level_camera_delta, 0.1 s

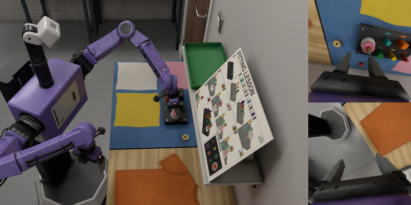R -236 1116 642, -1 100 0, 92 1 -38, 94. L 149 1250 1052, 28 96 1, -4 0 100, 52. Base. Camera 1367, 1 75 66, 100 -2 0

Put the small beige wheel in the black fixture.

R500500500 L513514466500500500500
